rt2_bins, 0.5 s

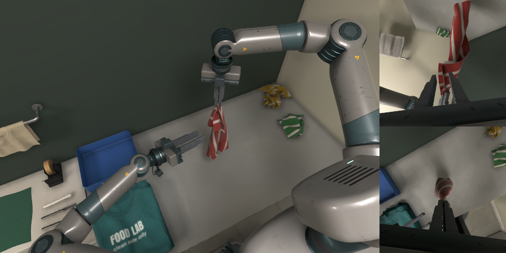R 599 -91 463, 0 -1 -100, -58 -82 0, 3. L 543 21 372, 16 -98 -13, 92 19 -35, 35. Base. Camera 73 249 1119, 56 -23 -79, -42 -91 -4

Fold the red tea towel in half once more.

0 127 127 128 128 128 128 243 135 76 121 128 129 127 194 128 128 128
